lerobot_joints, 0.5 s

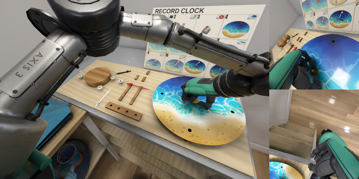R joints 127 124 -94 132 -66 91 -51, 338 -347 117, 40 82 -40, -17 -37 -92, 14, tips 15 32 125, 21 62 126, 4 62 126, -12 61 122, -28 64 109. L joints 126 -2 -112 89 90 -98 144, 493 -45 33, 1 -1 -100, -53 -85 1, 21, tips 17 -22 107, 17 -71 108, 7 -44 74, -10 -40 66, -22 -39 60. Torso joints 151. Base. Head 23 32. Camera 190 34 370, 62 33 -71, 38 -92 -10
{"right_j1.pos": 126.7, "right_j2.pos": 124.1, "right_j3.pos": -93.8, "right_j4.pos": 132.4, "right_j5.pos": -65.8, "right_j6.pos": 90.9, "right_j7.pos": -51.3, "right_grip.pos": 15, "right_thumb_x.pos": 14.7, "right_thumb_y.pos": 32.1, "right_thumb_z.pos": 124.7, "right_index_x.pos": 21.0, "right_index_y.pos": 61.6, "right_index_z.pos": 125.6, "right_middle_x.pos": 3.7, "right_middle_y.pos": 61.6, "right_middle_z.pos": 125.7, "right_ring_x.pos": -12.3, "right_ring_y.pos": 61.5, "right_ring_z.pos": 121.7, "right_little_x.pos": -27.8, "right_little_y.pos": 63.8, "right_little_z.pos": 108.7, "left_j1.pos": 125.6, "left_j2.pos": -1.9, "left_j3.pos": -111.5, "left_j4.pos": 89.1, "left_j5.pos": 89.7, "left_j6.pos": -98.4, "left_j7.pos": 143.7, "left_grip.pos": 22, "left_thumb_x.pos": 16.9, "left_thumb_y.pos": -22.0, "left_thumb_z.pos": 106.9, "left_index_x.pos": 16.6, "left_index_y.pos": -71.4, "left_index_z.pos": 108.2, "left_middle_x.pos": 6.6, "left_middle_y.pos": -44.0, "left_middle_z.pos": 74.0, "left_ring_x.pos": -9.5, "left_ring_y.pos": -40.4, "left_ring_z.pos": 65.7, "left_little_x.pos": -21.6, "left_little_y.pos": -39.3, "left_little_z.pos": 59.5, "t1.pos": 150.6, "forward.pos": 0.0, "left.pos": 0.0, "turn_left.pos": 0.0, "pan.pos": 22.8, "tilt.pos": 32.0}

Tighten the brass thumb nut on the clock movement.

{"right_j1.pos": 126.7, "right_j2.pos": 124.1, "right_j3.pos": -93.7, "right_j4.pos": 132.3, "right_j5.pos": -65.8, "right_j6.pos": 91.0, "right_j7.pos": -51.3, "right_grip.pos": 15, "right_thumb_x.pos": 14.7, "right_thumb_y.pos": 32.3, "right_thumb_z.pos": 124.7, "right_index_x.pos": 21.1, "right_index_y.pos": 62.3, "right_index_z.pos": 125.5, "right_middle_x.pos": 3.7, "right_middle_y.pos": 61.6, "right_middle_z.pos": 125.7, "right_ring_x.pos": -12.3, "right_ring_y.pos": 61.4, "right_ring_z.pos": 121.7, "right_little_x.pos": -27.7, "right_little_y.pos": 64.2, "right_little_z.pos": 108.8, "left_j1.pos": 118.4, "left_j2.pos": -10.4, "left_j3.pos": -110.8, "left_j4.pos": 63.9, "left_j5.pos": 108.6, "left_j6.pos": -112.5, "left_j7.pos": 172.0, "left_grip.pos": 22, "left_thumb_x.pos": 17.0, "left_thumb_y.pos": -21.4, "left_thumb_z.pos": 106.6, "left_index_x.pos": 16.4, "left_index_y.pos": -71.5, "left_index_z.pos": 108.1, "left_middle_x.pos": 6.6, "left_middle_y.pos": -44.0, "left_middle_z.pos": 74.1, "left_ring_x.pos": -9.5, "left_ring_y.pos": -40.4, "left_ring_z.pos": 65.8, "left_little_x.pos": -21.5, "left_little_y.pos": -39.3, "left_little_z.pos": 59.6, "t1.pos": 150.3, "forward.pos": 0.1, "left.pos": 0.0, "turn_left.pos": 0.0, "pan.pos": 22.8, "tilt.pos": 32.0}
